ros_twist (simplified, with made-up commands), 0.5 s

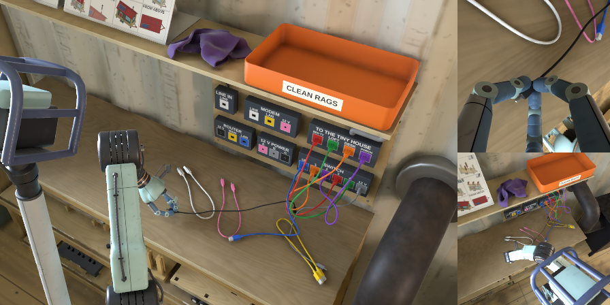R 404 218 44, 21 -55 -81, -74 -63 24, 7, tips 0 -13 146, 7 4 144, -10 8 146. Base. Camera -357 -469 1298, 61 37 -70, 52 -86 0

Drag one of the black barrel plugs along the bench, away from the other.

twist: {linear: {x: 0.000, y: 0.000, z: 0.000}, angular: {x: 0.00, y: 0.00, z: 0.00}}
gripper: {position: 0.000}
thumb: {thumb_x: 0.000, thumb_y: 0.000, thumb_z: 0.000}
index: {index_x: 0.000, index_y: 0.000, index_z: 0.000}
middle: {middle_x: 0.000, middle_y: 0.000, middle_z: 0.000}
cmd_vel: {linear: {x: -0.003, y: 0.052}, angular: {z: 0.000}}
